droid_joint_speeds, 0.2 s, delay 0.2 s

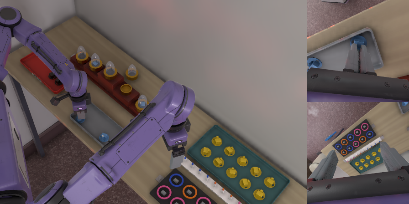R joints 152 22 42 67 10 -126 70, 520 -212 415, 0 0 -100, 0 100 0, 94. L joints 113 71 54 136 -69 -89 82, 357 238 33, 0 0 -100, 13 99 0, 7. Torso joints 734. Base. Camera 260 -685 1323, 24 55 -80, 94 -35 5

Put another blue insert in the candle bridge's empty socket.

[-0.01, -0.01, 0.00, -0.02, 0.01, -0.01, 0.00, 0.00, 0.24, -0.05, 0.09, -0.14, 0.41, -0.21, 0.08, 0.96, -0.001, 0.000, 0.000, 0.00]
